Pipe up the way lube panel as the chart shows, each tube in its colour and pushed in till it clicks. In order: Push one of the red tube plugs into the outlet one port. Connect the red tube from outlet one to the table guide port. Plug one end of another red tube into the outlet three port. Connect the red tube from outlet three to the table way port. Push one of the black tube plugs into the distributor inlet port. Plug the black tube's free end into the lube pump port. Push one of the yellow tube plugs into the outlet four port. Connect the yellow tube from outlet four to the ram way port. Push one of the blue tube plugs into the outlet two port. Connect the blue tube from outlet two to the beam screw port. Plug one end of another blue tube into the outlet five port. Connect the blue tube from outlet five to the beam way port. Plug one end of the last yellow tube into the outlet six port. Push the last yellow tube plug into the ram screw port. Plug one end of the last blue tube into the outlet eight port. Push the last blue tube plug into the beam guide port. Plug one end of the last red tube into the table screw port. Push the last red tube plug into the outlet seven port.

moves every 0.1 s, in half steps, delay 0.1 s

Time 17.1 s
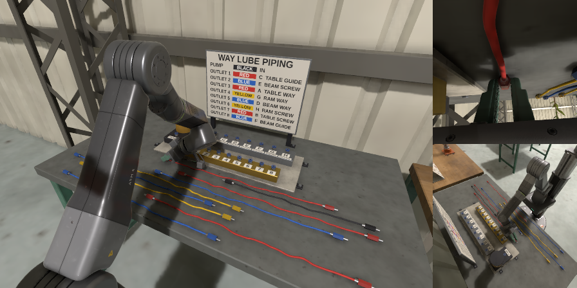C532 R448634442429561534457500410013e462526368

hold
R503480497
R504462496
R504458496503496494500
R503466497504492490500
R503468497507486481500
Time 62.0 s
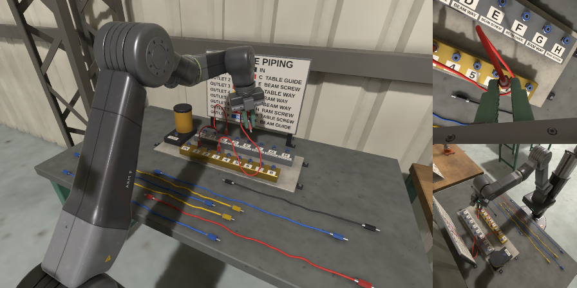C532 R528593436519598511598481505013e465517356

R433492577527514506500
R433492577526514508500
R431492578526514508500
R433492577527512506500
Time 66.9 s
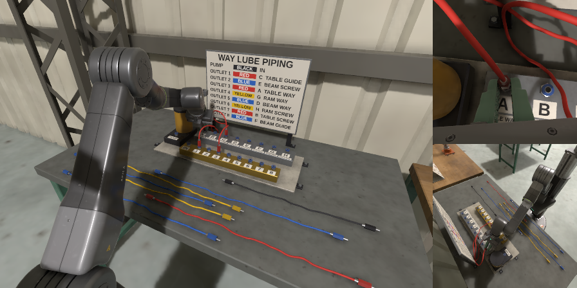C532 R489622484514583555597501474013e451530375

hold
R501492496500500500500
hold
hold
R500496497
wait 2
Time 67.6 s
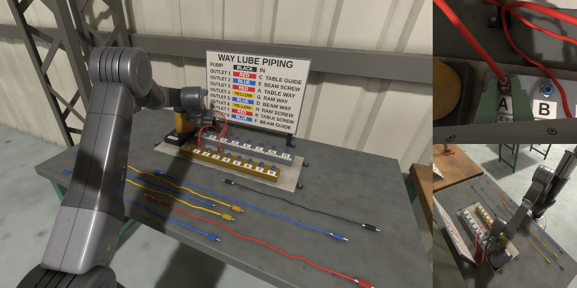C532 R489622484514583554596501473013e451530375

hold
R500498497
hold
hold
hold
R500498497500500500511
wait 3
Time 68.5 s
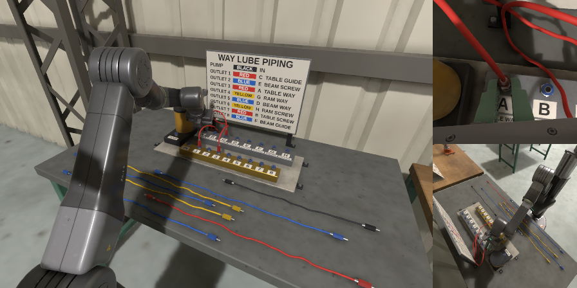C532 R489622483514583554596501473024e451530375

R500492494
R498466484
R497442475
R495428476
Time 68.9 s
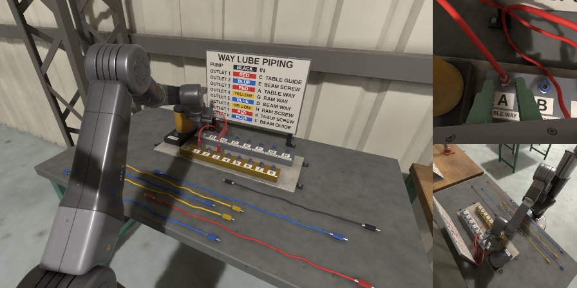C532 R488617482514583554596501473024e450528373

R497430483497502503500
R497436489495508509500
R501440490493514516500
R504444484491518521500
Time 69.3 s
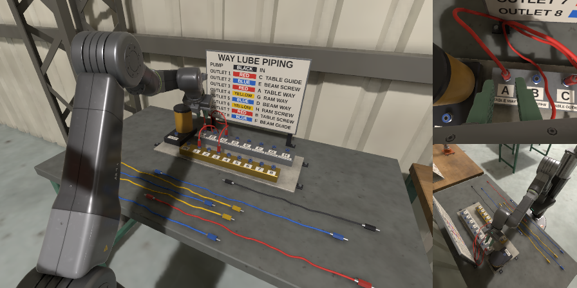C532 R487601478512585551594506468024e450522366

R506446476489520526500
R510456466488522527500
R516466457488524527500
R520476450488524527500
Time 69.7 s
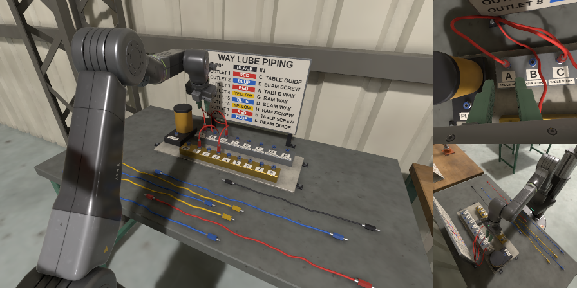C532 R490592471502591542585520451024e453520363

R520482447488522527500
R521490446488522527500
R521496446488522527500
R523498444488522527500
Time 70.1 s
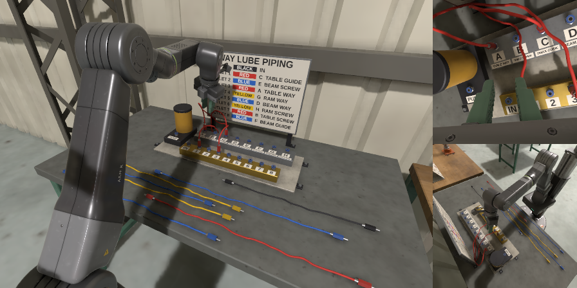C532 R494590462491593535572530437024e456518360

R523498444487522526520
R523500444487522526500
R521502446488522527500
R521502446488522527500
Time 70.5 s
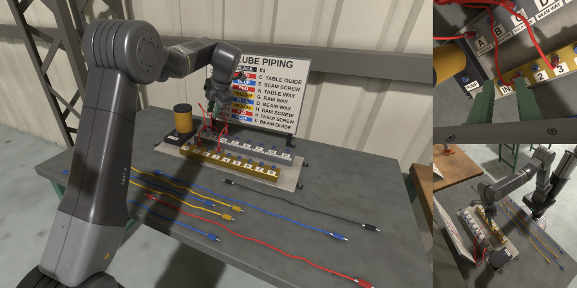C532 R499590448476593529551537422024e463516355

R521502446488522527500
R523502444488522527500
R523502444488522527500
R520502444488522527500
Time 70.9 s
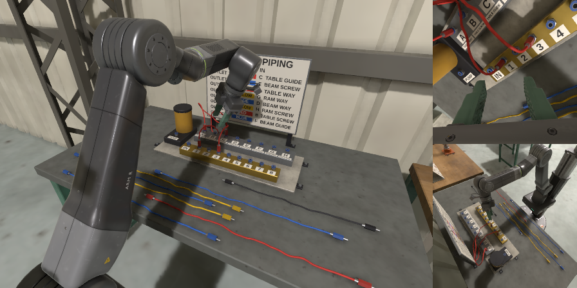C532 R504591437462589526528538412044e469516351

R520502444487522526500
R521502446487522526500
R521506446488524527500
R521510446488524527500
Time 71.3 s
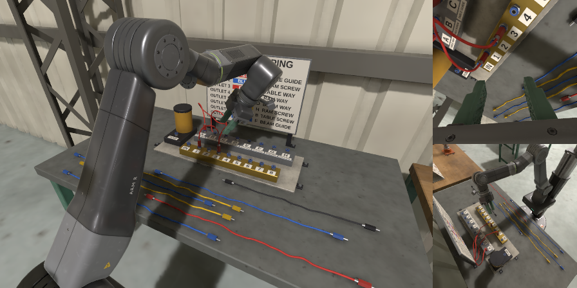C532 R508592426451583525508533406044e473516348

R520514447488522527500
R517522450488522527500
R517528453489522526500
R517534456488522524500
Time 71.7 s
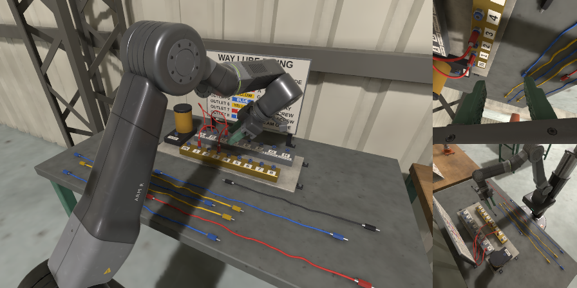C532 R513596415439574528485524404044e480516344

R515538461487522526500
R512544467488522527500
R509548473489522526500
R507552479489520523500
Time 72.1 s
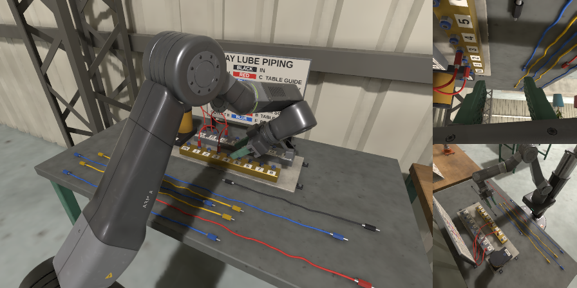C532 R517606407430562534463509407044e490521343

R504552482491516521500
R502548486495512514500
R503538489497506506500
R501520493
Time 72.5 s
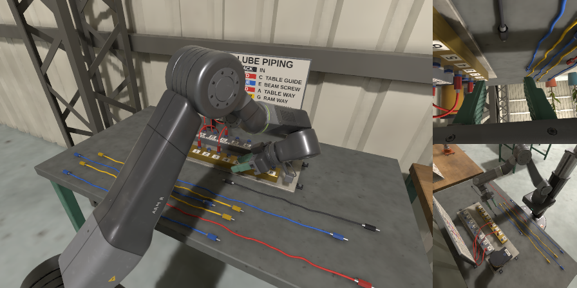C532 R518617404426556538454500411044e496526344

hold
R497498500
hold
hold
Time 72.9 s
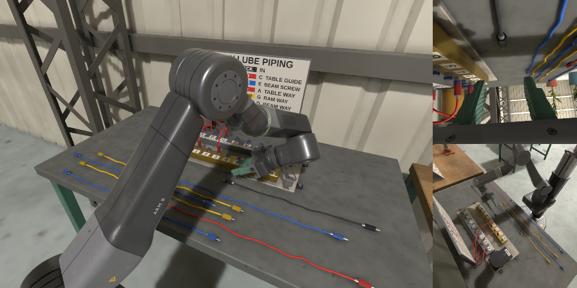C532 R518618404426556538454500411044e497527344

hold
R497500500
R496500502
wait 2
R496502499500500500480
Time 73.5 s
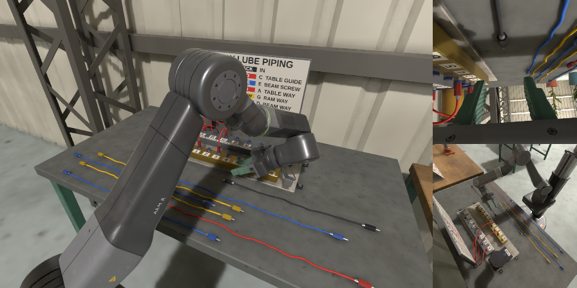C532 R517618404426556538455500411044e496527344

R485520505
R473542511
R471556513
R475558512
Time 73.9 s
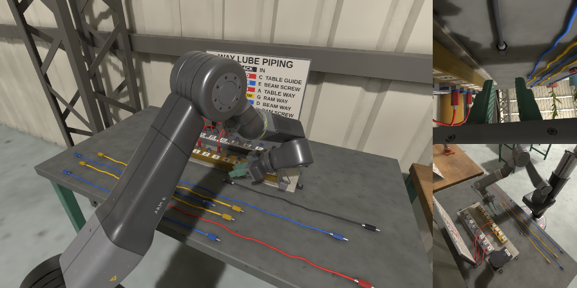C532 R514624406426556537455500411024e497528346

R485548505
R494536500
R499518499
hold
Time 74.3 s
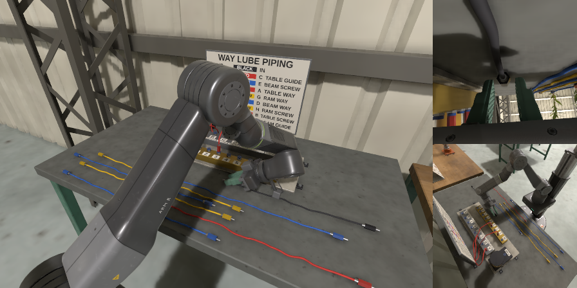C532 R511634407426556537455500411024e499533350

hold
R497498500500500500476
hold
hold
R499498499
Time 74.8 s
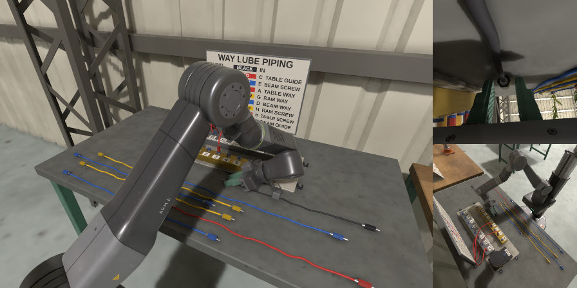C532 R511634407426556537455499411014e499533351

hold
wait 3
R494476503
R490452507501498499500
R485440510503494491500
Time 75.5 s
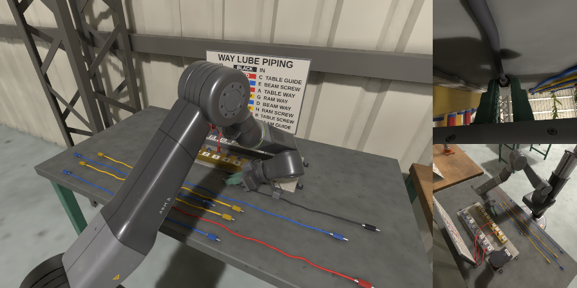C532 R511633407426556537455499411013e498532350

R480438512505490486500
R475440515508484480500
R466446518509480476500
R457454522508478472500
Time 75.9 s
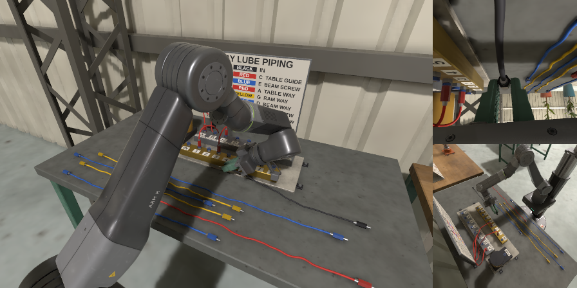C532 R508620410429562534462507408013e489524347

R450460524509478470500
R444470524511478471500
R441478524511478471500
R440484526511480471500
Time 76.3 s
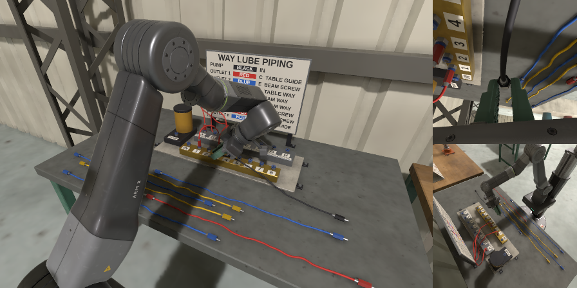C532 R497611415439574528481520404013e476515346

R438490524509480470500
R437494523509478470500
R438496524511478471500
R438496524509480473500
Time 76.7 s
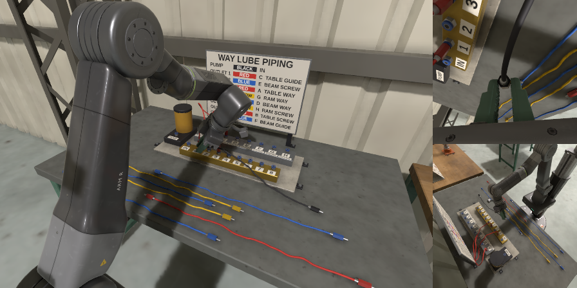C532 R482609422454585525505530405013e460509343

R437496523509480473500
R437496523511478471500
R437498523511478471500
R438498524509478470500
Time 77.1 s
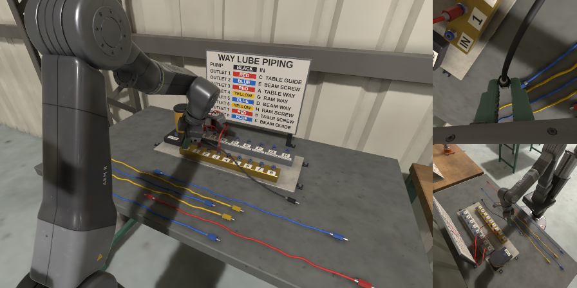C532 R470609426467591524524533409013e452507342

R440498523509478470500
R440496523511480471500
R438496524512480473500
R438496524511478471500
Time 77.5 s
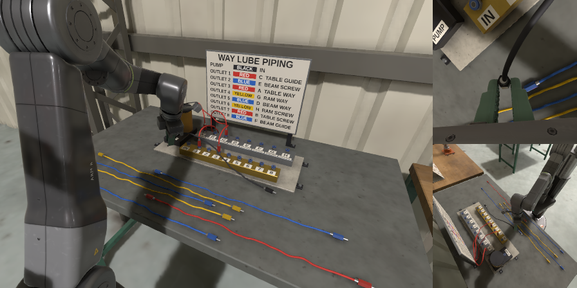C532 R455608433486595528548531418013e440505340

R447494524511478471500
R488490516511478471500
R531490505511478471500
R557492499509480473500
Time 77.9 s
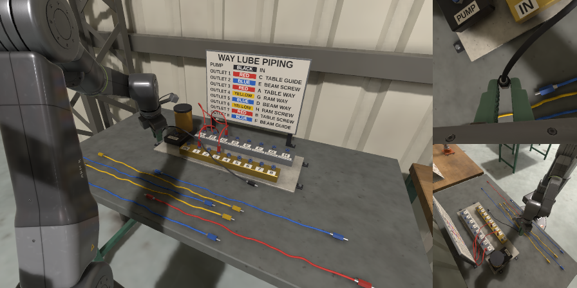C532 R449607437501594534567524430013e436504339

R564496497511480471500
R562502507511478471500
R558510517511478471500
R549520530509480470500
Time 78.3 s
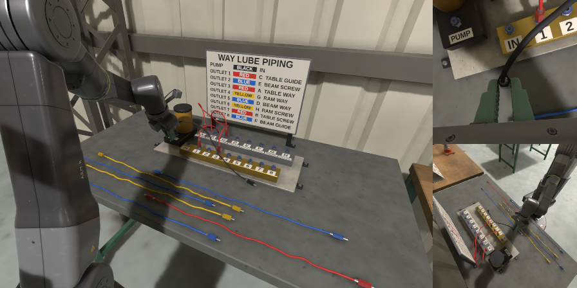C532 R462607439514590542582513444013e438504339

R538524541509482473500
R528528549508486480500
R523528552505492489500
R515524545
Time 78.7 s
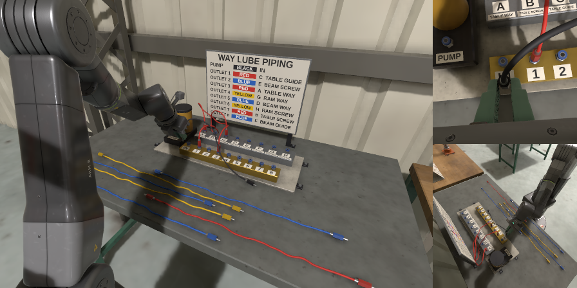C532 R470613448524584549589501455013e439509350

R509518534
R506508517
hold
hold
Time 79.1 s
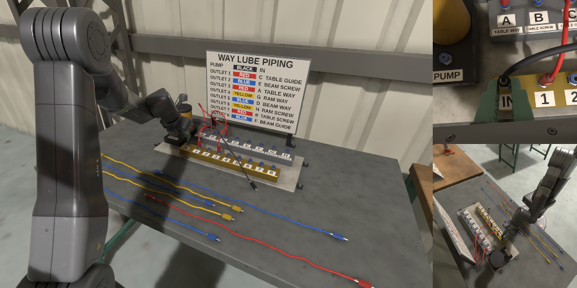C532 R472617455524583549589500455013e440512354

hold
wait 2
R501498496
hold
hold
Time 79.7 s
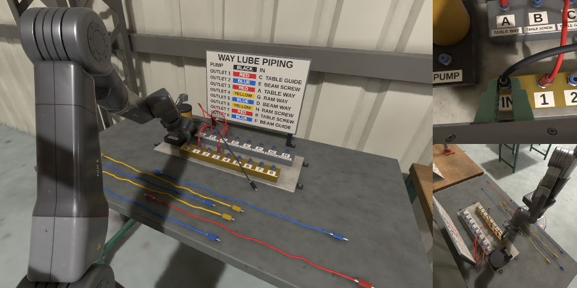C532 R472616454524583549589500455013e440512354

hold
R503500497
R506504497
R506506497
R503508497
R500510497
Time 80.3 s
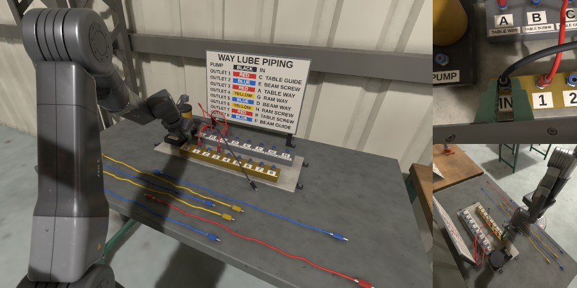C532 R473618454524583549589501455013e441513355

R500510497
R500508497
R500510497
R501512496
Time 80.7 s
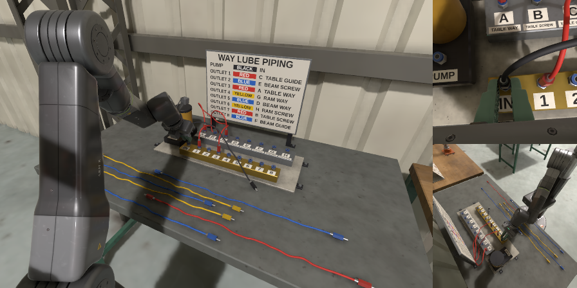C532 R473620455524583550589501455013e441513356

R501514496
R501514496
R501518496
R501522496497500500500
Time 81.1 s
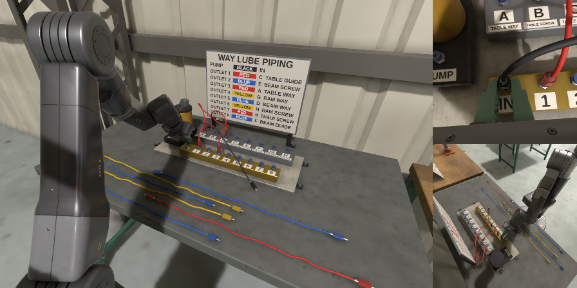C532 R472621455525583551589501455013e441514357

R501526496
R503524497
R501500499499500501500
hold
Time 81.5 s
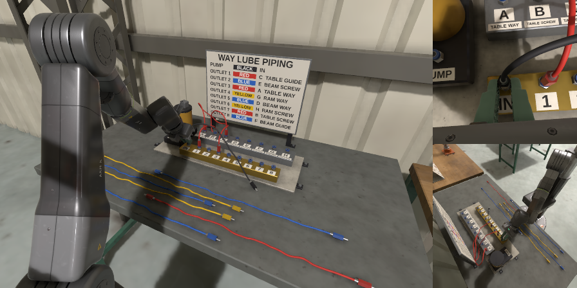C532 R472622455525582551590501456013e441514357

hold
hold
hold
hold
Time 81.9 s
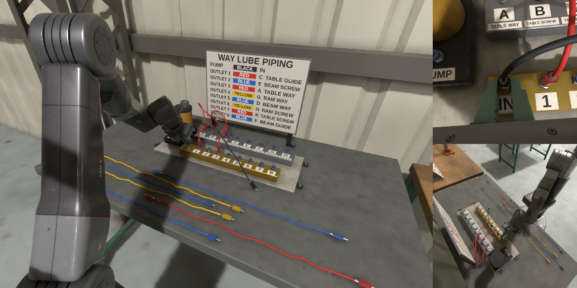C532 R472622455524583551590501456013e441514357

R501496496497502500500
R503492497
R501492496499500499500
hold
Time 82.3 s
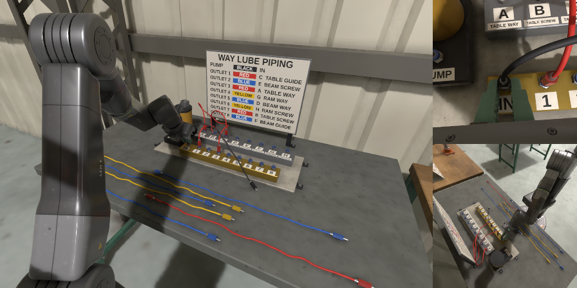C532 R472622455524584549589501455013e441514357

hold
R500498497
hold
hold
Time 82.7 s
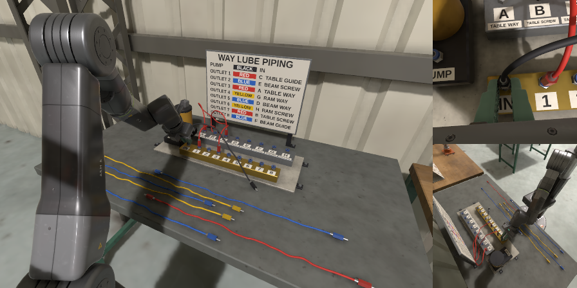C532 R472622455525583550589500455013e441514358

hold
R501498496500500500511
hold
hold
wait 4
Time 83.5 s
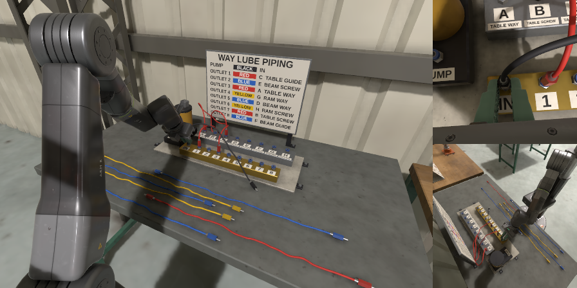C532 R472622455525583550589500455013e441514357

hold
R500496500
R496478490
R491450478
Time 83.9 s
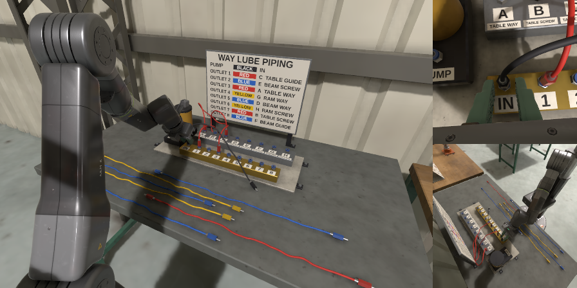C532 R472621454525583549589500455024e440513356

R489432473
R492430479
R501436484493496499500
R507442484484490496500
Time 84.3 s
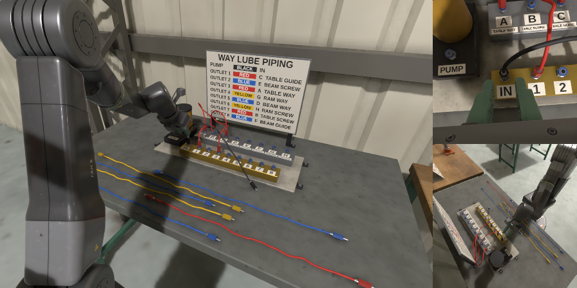C532 R471608450525583549590500456024e439508348

R516452480477484495500
R528464471473480494500
R537476467470478494500
R542484465469478492500
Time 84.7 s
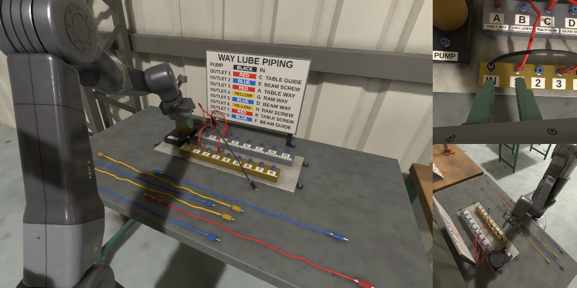C532 R475599445523590537594489469024e440506343

R544490465469480492500
R544494465469480492500
R546496463472480492500
R544498462472480492500
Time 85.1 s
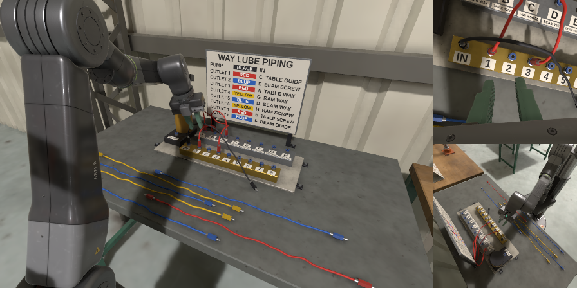C532 R486597437523596517597478490024e444507345

R544500462469480492500
R544502465469478492520
R544500465472478492500
R543500464472480492500
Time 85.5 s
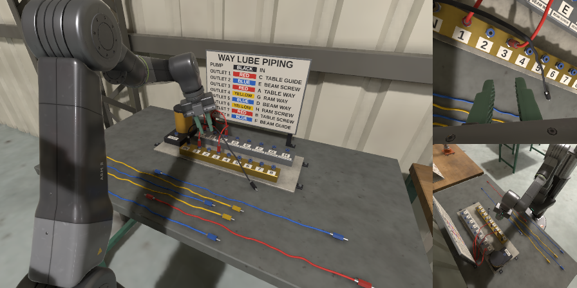C532 R495597430527596501596473509024e447509348

R543500464470480491500
R544502465469480492500
R544502465469478492500
R544502465472478492500
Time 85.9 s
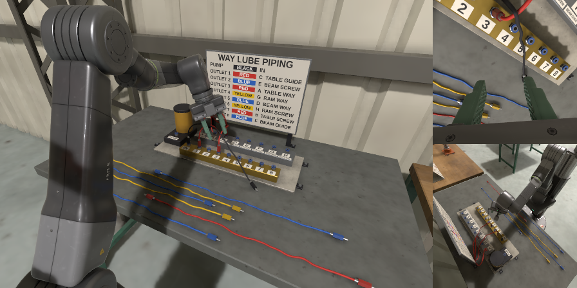C532 R505598422534592482590473534044e451512353

R544502462472480492500
R543506464470480491500
R542510465469478492500
R542512465469478492500
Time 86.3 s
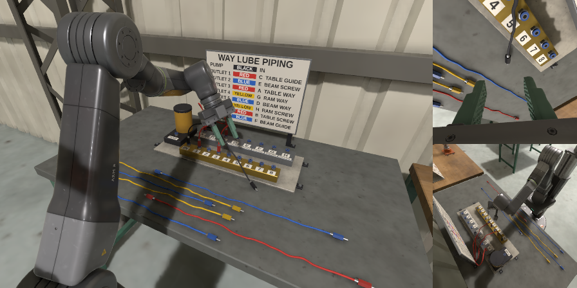C532 R514599415542586470583477551044e453514355

R542516465472480492500
R540522466472480492500
R537530469470478491500
R533536474470478491500
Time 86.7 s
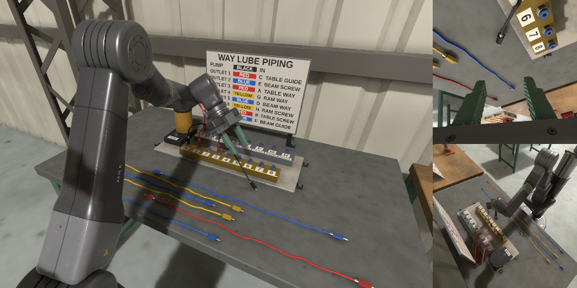C532 R523603408552575459573487567044e456517358

R526542478473480494500
R521548481476482494500
R514546486483488495500
R511542488490494496500
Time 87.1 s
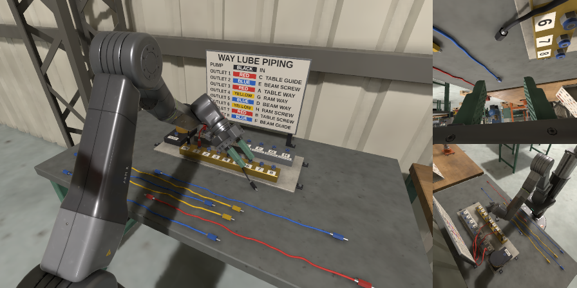C532 R529614403562563453561498579044e460523365

R507528493496496499500
hold
hold
hold
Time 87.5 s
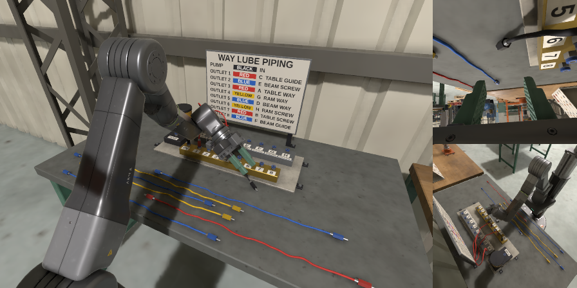C532 R530618403563562453560500580044e460525367

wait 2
R504508496503506503480
R508516491506514506500
R511520488507522507500
R510518490512526508500
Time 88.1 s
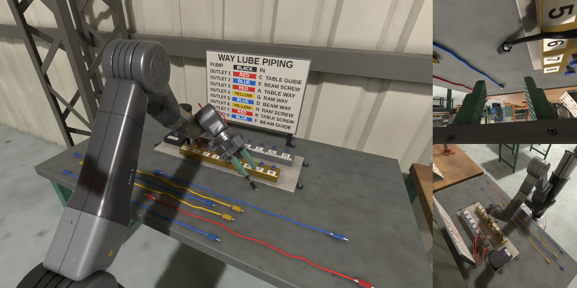C532 R531621401556565449567499574025e463527368

R508518491513530510500
R510520490512530511500
R508522491512528511500
R507520493510526510500
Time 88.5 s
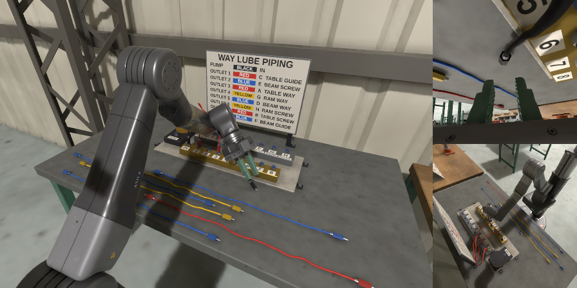C532 R533625400542573446580499560024e467529369

R506520494507520507500
R506524494504512504500
R501526496
R500526497
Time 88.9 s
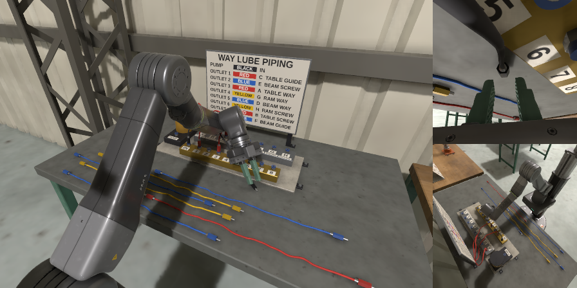C532 R534631399531577444587500549024e472532371

R499516499
hold
hold
R499498499500500500476
hold
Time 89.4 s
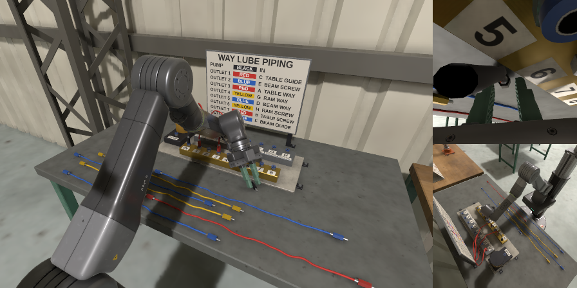C532 R534634399531577444587500549024e472534372

hold
hold
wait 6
R493476504
R486450512503500500500
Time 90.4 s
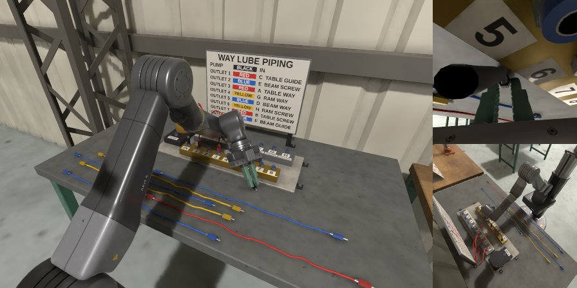C532 R534634399531577444587500549013e472534372

R481428517508504500500
R476416519516510501500
R471412525524516501500
R467414532530520501500
